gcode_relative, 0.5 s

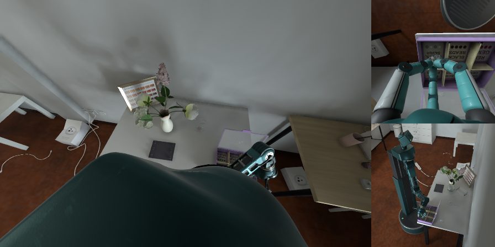R 414 -172 81, 0 0 -100, 5 100 0, 3, tips 0 -10 150, 9 5 150, -9 5 150. Base. Head 38 58. Camera 84 42 809, 42 33 -85, 62 -79 0

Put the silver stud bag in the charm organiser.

G91 G1 X-1.5 Y-0.1 Z-12.4 A0.1 B0.0 C-0.2 S1.4
